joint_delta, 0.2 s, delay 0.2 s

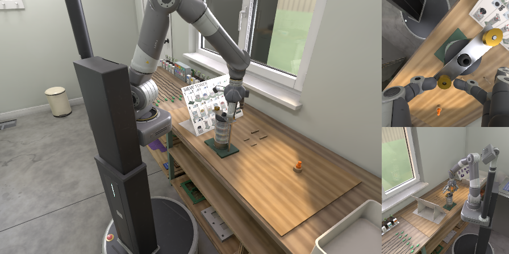R joints 73 15 37 124 -26 53 -64, 382 -271 228, 0 0 -100, 93 37 0, 33, tips 0 -30 158, 30 117 164, 0 27 160, -30 120 161. Torso joints 804. Base. Camera -479 -742 780, 64 55 -53, 65 -76 0

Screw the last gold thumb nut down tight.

R509502510500495501433490t500504501i500507493m500493500r500505495 B500500500
